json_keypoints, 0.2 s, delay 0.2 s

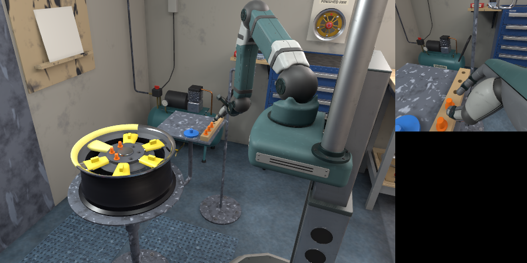R 429 -375 86, 66 0 -75, -1 -100 -1, 14, tips 15 26 124, 15 68 125, 6 43 74. Base. Camera 1 873 698, 34 -82 -46, -92 -40 2
{"arm": {"points": [349.8, -374.6, 176.5, 429.1, -358.0, 86.3, 428.6, -392.2, 86.1], "thumb": [15.5, 26.4, 124.3], "index": [15.2, 67.7, 125.2], "middle": [6.1, 43.4, 74.2]}, "base": [0.0, 0.0, 0.000]}

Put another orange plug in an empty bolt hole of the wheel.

{"arm": {"points": [336.4, -388.1, 176.4, 416.0, -374.2, 86.1, 414.2, -408.9, 85.8], "thumb": [15.6, 26.1, 124.3], "index": [15.0, 67.5, 125.2], "middle": [5.7, 43.7, 74.0]}}
